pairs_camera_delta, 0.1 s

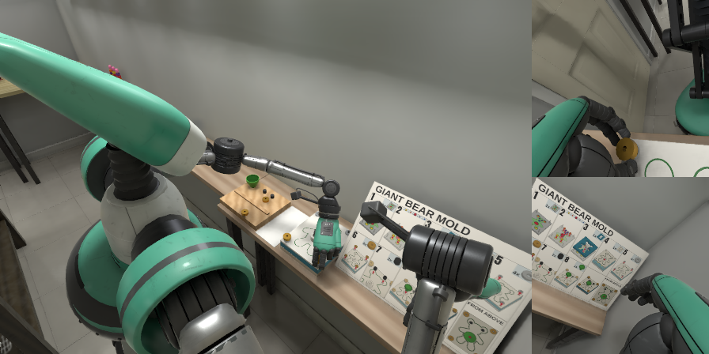R 264 192 466, 3 80 60, 83 -35 43, 96, tips 15 -12 123, 21 106 124, 4 106 125, -13 107 122, -28 104 102. L 162 248 899, 4 79 61, 21 -60 77, 25, tips 16 -27 124, 24 -67 125, 6 -67 126, -10 -43 56, -22 -42 51. Base. Camera 810, -3 -80 -60

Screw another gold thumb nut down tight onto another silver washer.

R: position x=-1 y=-1 z=+0 rotation rx=-0.1 ry=+0.0 rz=-0.1 | L: position x=-2 y=+0 z=+1 rotation rx=-0.9 ry=-22.4 rz=-16.8 grip=+4 thumb thumb_x=+1 thumb_y=+1 thumb_z=+0 index index_x=+0 index_y=-2 index_z=+0 middle middle_x=+0 middle_y=-3 middle_z=+0 ring ring_x=+0 ring_y=+0 ring_z=+0 little little_x=+0 little_y=+0 little_z=+0 | base forward=+0 left=+0 turn_left=+0.0
